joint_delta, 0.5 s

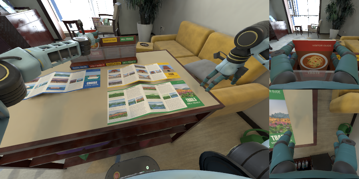R joints 144 91 -122 108 85 -114 103, 374 -491 883, 0 -17 -99, 1 -99 17, 112, tips 19 -66 131, 19 66 131, -19 66 131, -19 -66 131. L joints 108 12 -123 50 -154 30 10, 832 145 1002, 100 1 -8, 1 -100 0, 93, tips 19 55 131, 19 -54 131, -19 -55 131, -19 55 131. Torso joints 495. Base. Camera 132 -17 1194, 67 -13 -74, -19 -98 0

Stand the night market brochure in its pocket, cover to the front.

R500499500499501499500500t500500500i500500500m500500500r500500500 L497501505500504501490505t500503500i500496500m500496500r500503500 B500500500
